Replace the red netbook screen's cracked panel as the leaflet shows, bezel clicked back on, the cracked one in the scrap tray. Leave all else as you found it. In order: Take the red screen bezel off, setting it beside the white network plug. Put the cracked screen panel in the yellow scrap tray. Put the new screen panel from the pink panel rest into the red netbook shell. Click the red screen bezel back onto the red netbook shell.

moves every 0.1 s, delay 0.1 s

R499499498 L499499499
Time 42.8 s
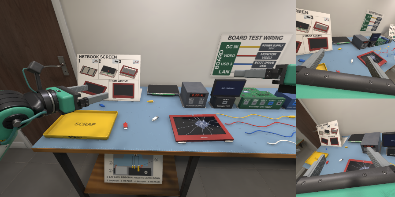C532 R573541344449529581586522546110e634610284 L449558350559520578580494441110e364612268 E483532

B501495494
B503482480
B505466464
B506457455
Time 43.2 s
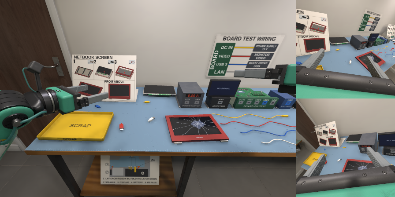C532 R573541344449529581586522546110e636610285 L450558350559520578580493441110e366612269 E483532

B506460457
B504472469
hold
hold
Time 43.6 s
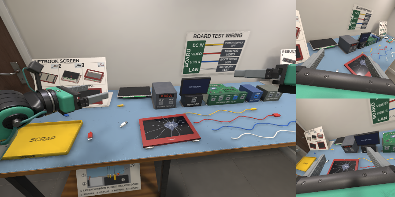C532 R572542344449529581586523546110e632609284 L448558349559521578580494441110e362612267 E483532

hold
L501500500
hold
hold
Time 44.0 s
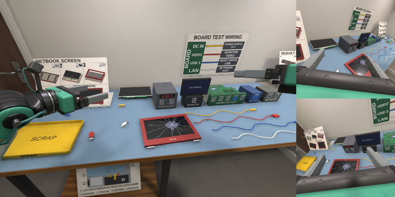C532 R572541344449529581586523546110e634610284 L449558350559521578580494441110e364612268 E483532

R499498498
hold
hold
hold
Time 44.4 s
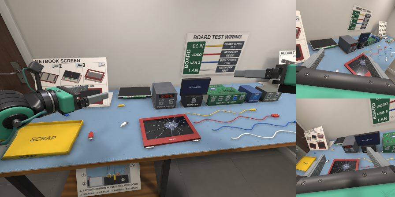C532 R573541344449529581586523546110e634610284 L449558350559521578580494441110e364612268 E483532

hold
E512504
E536512
E560521
E570524
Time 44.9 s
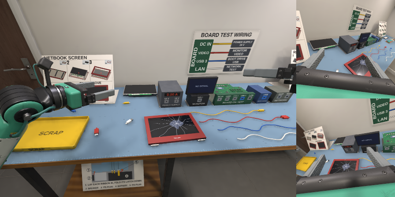C534 R585540335458529586590523536110e640609269 L463557354567521571573494432110e370611283 E489534

E556519
hold
hold
hold
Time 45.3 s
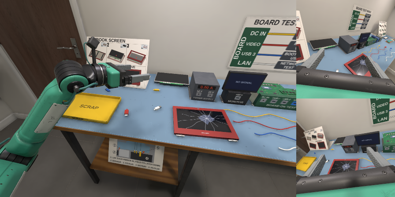C538 R604539316475529592596523518110e645607241 L488555358580521557559494420110e383610305 E500538

hold
hold
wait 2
Re503497492
Re506492482
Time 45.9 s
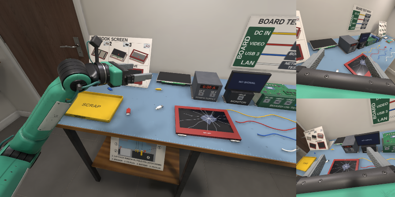C538 R605539315476529592596523518110e646607239 L489555358580521557559494419110e383610306 E500538

Re507489476
Re507488475
Re506488477
Re506488478
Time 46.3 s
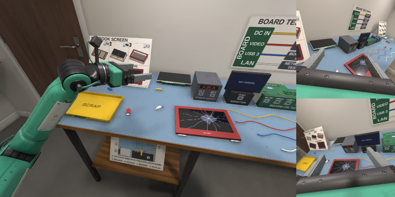C538 R605539315476529592596523518110e648603229 L489555358580521557559494419110e383610306 E500538

Re505488480
Re504488481
Re503487482
Re503488482
